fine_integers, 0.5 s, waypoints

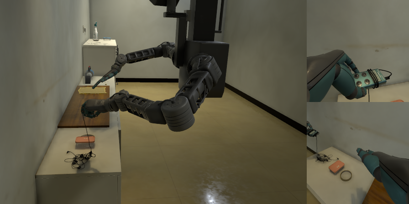R 452 -383 277, -13 42 -90, 96 29 0, 29, tips 55 104 74, 27 144 96, 4 154 102, -18 145 97. L 555 80 266, 36 -57 -74, -92 -9 -38, 25, tips 16 -20 124, 16 -75 126, 6 -45 62, -10 -43 55. Base. Camera 452 1412 715, -15 -95 -28, -99 15 4
45246,-38254,27748,-16369,-22172,-3788,2945,5530,10413,7415,2689,14361,9640,413,15355,10206,-1795,14459,9716,55535,8038,26633,19490,-20166,10577,2478,1609,-1991,12450,1576,-7455,12550,630,-4482,6211,-992,-4295,5522,0,0,0

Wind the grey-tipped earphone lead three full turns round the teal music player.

45220,-38289,27728,-16370,-22173,-3788,2913,5529,10419,7408,2682,14317,9726,439,15336,10189,-1790,14461,9712,53624,8036,26369,23692,-20494,18023,967,1866,-4746,11660,1822,-4797,11801,628,-4483,6204,-987,-4209,5585,-2,11,0
